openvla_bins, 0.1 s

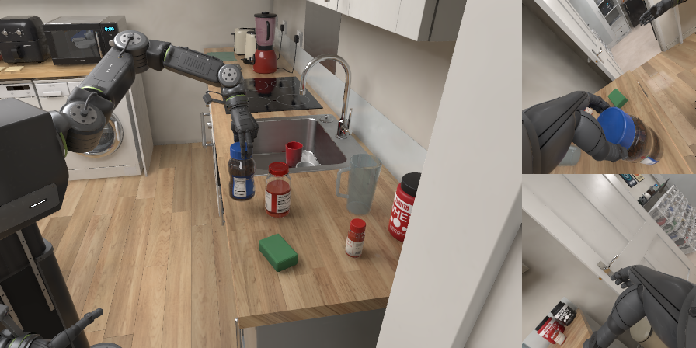R -255 268 605, 81 -30 51, 59 41 -70, 81, tips 12 -16 101, 18 94 102, 3 95 103, -10 95 100, -24 92 83. L -56 -71 1039, 0 86 50, -41 -46 79, 58, tips 12 -5 105, 21 -75 105, 6 -75 105, -8 -36 47, -18 -35 43. Camera 680, 0 -86 -51

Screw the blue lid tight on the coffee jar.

128 128 128 128 128 128 255 128 128 128 128 128 128 128 128 128 128 128 128 128 128 128 135 123 137 128 115 121 134 128 128 128 128 128 128 128 128 128 128 128 128 128 128 128
